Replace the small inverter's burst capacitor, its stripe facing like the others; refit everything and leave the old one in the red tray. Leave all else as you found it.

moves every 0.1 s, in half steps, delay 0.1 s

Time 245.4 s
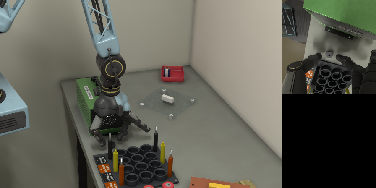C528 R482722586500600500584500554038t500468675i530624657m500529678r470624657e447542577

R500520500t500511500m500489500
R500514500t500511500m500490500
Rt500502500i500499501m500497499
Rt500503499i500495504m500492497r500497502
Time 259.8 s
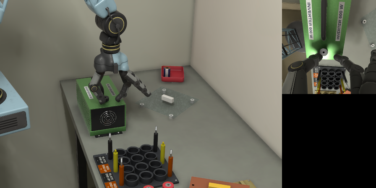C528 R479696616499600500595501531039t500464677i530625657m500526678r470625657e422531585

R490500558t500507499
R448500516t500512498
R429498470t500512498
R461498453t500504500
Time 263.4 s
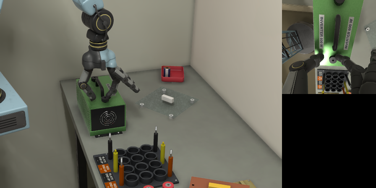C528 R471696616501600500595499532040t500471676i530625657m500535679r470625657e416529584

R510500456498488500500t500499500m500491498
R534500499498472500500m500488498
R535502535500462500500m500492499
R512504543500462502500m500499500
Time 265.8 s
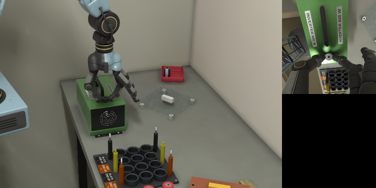C528 R475697617500600500600500505019t500477675i530602673m500519677r470603673e419530587

R500498500500560500500i500493504
R500500500500560500500
R500500500500556500500
R502500500500536500500
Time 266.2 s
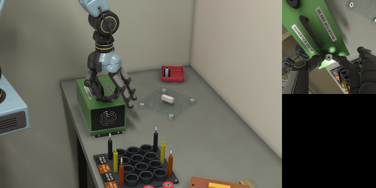C528 R475697617500600500595500469019t500477675i530596676m500520677r470600675e418530588

R502500500500516500500
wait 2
Rt500514495m500480492
Rt500505499m500493498
Rt500499500m500500501
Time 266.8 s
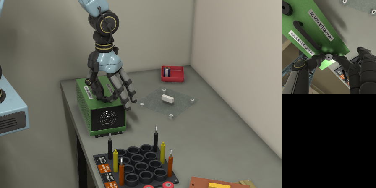C528 R475697617500600500591500460020t500476676i530595677m500520677r470600675e417530589

Rm500501500
R500500500t500500499
Rt500500499m500501499
R500498500t500498499m500503499
R500494500t500493500i500510495m500508500r500508495
R500484500t500489500i500517491m500511500r500514491
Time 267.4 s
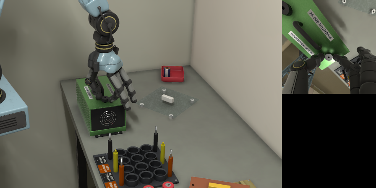C528 R475696617500600500591500459026t500474675i530595677m500522677r470600675e417530589

R500470500t500488500i500517490m500512501r500519487
R500448500t500490500i500514490m500510500r500515490
R500428500i500510492r500511491
R500410500i500511491m500504500r500506494
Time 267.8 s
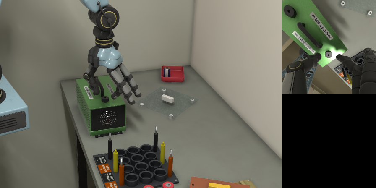C528 R475689617501600500591500459052t500461676i530614665m500536678r470620661e409527585

R500404500i500508493r500504496
R500412500i500506495r500503497
R500428500r500503497
R502446500
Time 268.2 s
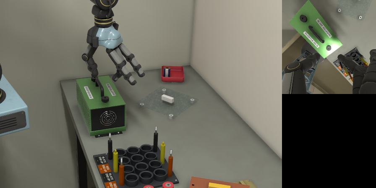C528 R475672617501600500591499459056t500459676i530623658m500538678r470619662e398524578

R502462500r500503497
R500482500r500503497
R500494500
Rr500505496
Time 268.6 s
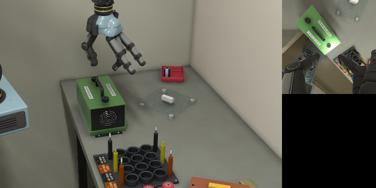C528 R475664617501600500591500459056t500459676i530625657m500539678r470616665e393523575

Rr500506495
hold
Rr500505496
Rr500505496
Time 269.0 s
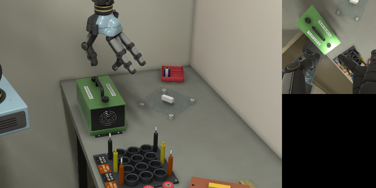C528 R475664617500600500591500459056t500459676i530625657m500539678r470619662e393523575

Rr500505496
Rr500503497
hold
hold
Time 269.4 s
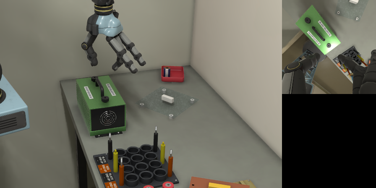C528 R475664617500600500591500459056t500459676i530625657m500539678r470623659e393523575

hold
hold
hold
hold
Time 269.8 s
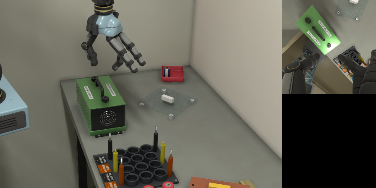C528 R475664617500600500591500459056t500459676i530625657m500539678r470624657e393523575

hold
hold
hold
hold
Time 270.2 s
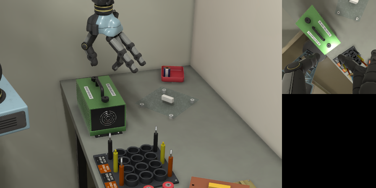C528 R475664617500600500591500459056t500459676i530625657m500539678r470624657e393523575

done
